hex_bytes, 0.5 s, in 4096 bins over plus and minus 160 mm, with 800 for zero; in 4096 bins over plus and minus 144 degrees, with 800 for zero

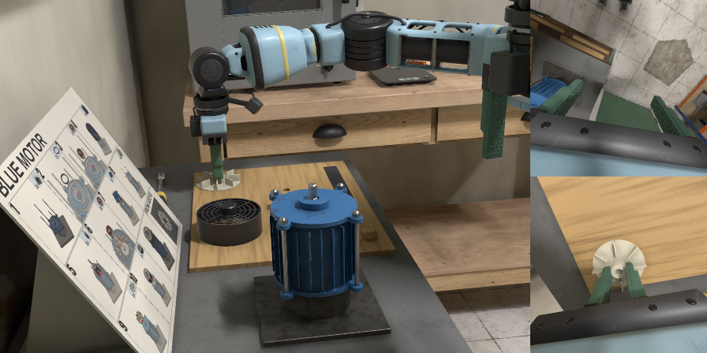R -121 442 1180, 0 100 1, 10 1 -100, 23. L 248 228 578, 0 100 0, 29 0 -96, 110. Base. Camera 479, -2 36 93, 100 6 0

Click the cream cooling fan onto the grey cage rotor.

84A93B591800800800FFC800800800800800800000800800800
